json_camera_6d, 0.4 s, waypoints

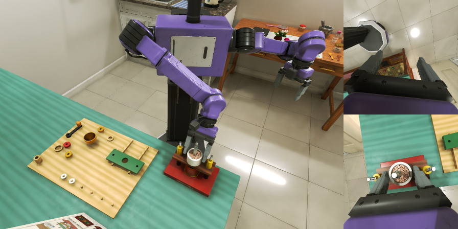R 89 149 736, -26 93 28, -88 -34 34, 66. L 500 -104 849, -2 72 69, 50 61 -62, 94. Base. Camera 1553, 2 -72 -69
{"right": {"position": [0.089, 0.149, 0.736], "rotation": [-0.407, 0.155, -0.900, -0.876, -0.343, 0.338], "gripper": 0.066}, "left": {"position": [0.500, -0.104, 0.849], "rotation": [0.867, -0.329, 0.373, 0.497, 0.607, -0.620], "gripper": 0.094}, "base": [0.000, 0.000, 0.000]}

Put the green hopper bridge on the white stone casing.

{"right": {"position": [0.080, 0.120, 0.708], "rotation": [-0.408, 0.157, -0.899, -0.874, -0.351, 0.335], "gripper": 0.066}, "left": {"position": [0.499, -0.103, 0.849], "rotation": [0.865, -0.336, 0.372, 0.501, 0.606, -0.617], "gripper": 0.094}, "base": [-0.001, 0.000, 0.000]}
